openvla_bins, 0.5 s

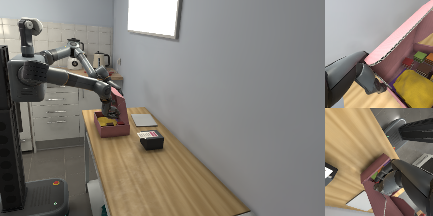R -278 40 1420, 56 30 77, -68 69 22, 4, tips 17 36 124, 24 57 125, 6 57 125, -14 58 121. L -349 -66 1691, -7 99 14, -100 -6 -7, 49, tips 17 -14 123, 27 -80 125, 6 -79 125, -15 -79 121. Base. Camera 1478, 9 -94 -32

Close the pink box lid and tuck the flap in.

123 133 128 128 128 128 10 128 128 128 128 128 128 128 128 128 128 128 128 123 132 128 131 130 121 129 129 129 129 128 128 128 128 128 128 128 128 128 128 128 128
